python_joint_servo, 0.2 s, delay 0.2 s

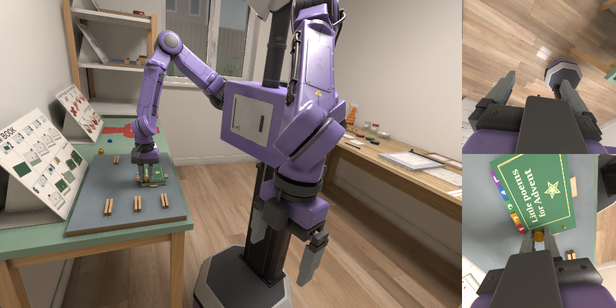R joints 137 24 12 120 -48 -35 172, 418 -239 817, 0 1 -100, -89 46 1, 23. L joints 156 -5 -32 112 37 -61 -25, 426 418 995, 0 0 -100, 0 -100 0, 94. Torso joints 716. Base. Camera 705 586 1294, -60 -70 -38, -78 62 10
right.servo_j([2.383, 0.412, 0.211, 2.098, -0.841, -0.608, 3.000])
right.gripper.move(0.023)
left.servo_j([2.730, -0.081, -0.565, 1.948, 0.644, -1.063, -0.443])
left.gripper.move(0.094)
torso.move(0.716)
base.move(0.000, 0.000, 0.000)

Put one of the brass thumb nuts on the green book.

right.servo_j([2.417, 0.191, 0.101, 2.099, -0.491, -0.440, 3.038])
right.gripper.move(0.033)
left.servo_j([2.729, -0.081, -0.563, 1.946, 0.645, -1.065, -0.440])
